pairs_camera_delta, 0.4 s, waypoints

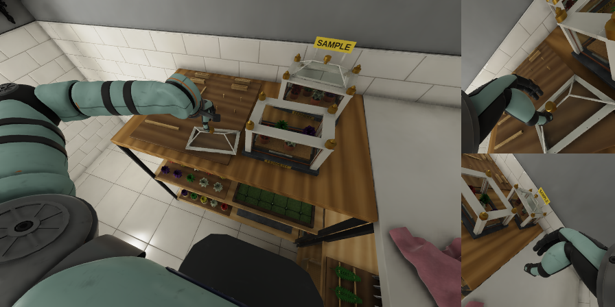R 412 -23 236, 6 56 83, 13 -83 54, 29, tips 13 19 105, 18 60 105, 3 60 106. L -71 -101 538, 6 56 83, -17 82 -54, 37, tips 12 -15 104, 20 -64 105, 6 -64 105. Base. Head 20 47. Camera 494, -6 -55 -83

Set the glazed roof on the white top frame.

R: position x=+0 y=+0 z=+0 grip=+1 thumb thumb_x=-1 thumb_y=-1 thumb_z=+0 middle middle_x=+0 middle_y=+0 middle_z=+0 | L: position x=+2 y=+13 z=+19 grip=+1 thumb thumb_x=+0 thumb_y=-1 thumb_z=+0 index index_x=+0 index_y=+0 index_z=+0 middle middle_x=+0 middle_y=+0 middle_z=+0 | base forward=+0 left=+0 turn_left=+0.0 | head pan=-0.1 tilt=+0.0
